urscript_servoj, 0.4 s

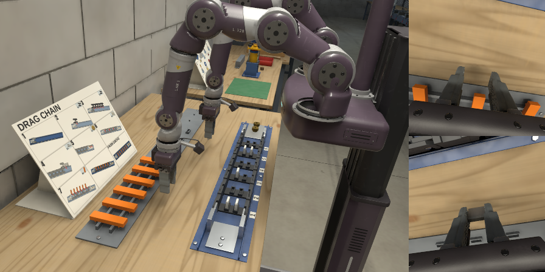R joints -8 44 37 91 -5 7 14, 404 -142 81, 1 -1 -100, 1 100 -1, 27. L joints 6 60 13 96 0 11 -7, 442 231 71, -1 0 -100, 0 100 0, 42. Torso joints 859. Base. Camera 164 1043 656, 19 -88 -44, -97 -25 7
servoj([-0.1430, 0.7602, 0.6526, 1.5911, -0.0913, 0.1292, 0.2410]) # right
rq_move(182) # right
servoj([0.1113, 1.0490, 0.2238, 1.6834, 0.0082, 0.1921, -0.1216]) # left
rq_move(141) # left
set_torso([0.859])
set_base([0.000, 0.000, 0.0000])

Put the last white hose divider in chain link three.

servoj([-0.4184, 0.5989, 0.8814, 1.6285, -0.1046, 0.0284, 0.5222]) # right
rq_move(254) # right
servoj([0.1150, 1.2861, 0.0167, 1.3433, -0.0011, 0.4912, -0.1203]) # left
set_base([0.000, 0.000, 0.0002])
